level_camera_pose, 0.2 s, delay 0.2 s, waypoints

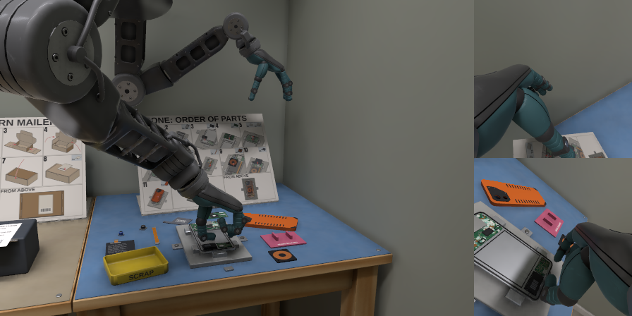R -28 328 737, 3 100 1, 93 -3 36, 14, tips 18 26 106, 17 68 108, 7 44 71, -10 40 64. L 99 40 1105, 0 100 0, -95 0 -30, 96, tips 15 12 123, 21 -106 124, 4 -106 125, -13 -107 122. Base. Camera 368, 0 20 98, 100 -1 0
R493582434503600501593497536014t500500500i500500500m500500500r500500500 L525510526500600500405500470096t500500500i500500500m500500500r500500500 B500500500

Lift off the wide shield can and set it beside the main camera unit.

R485582458503600501593497538016t500498500i500501500m500500502r500500501
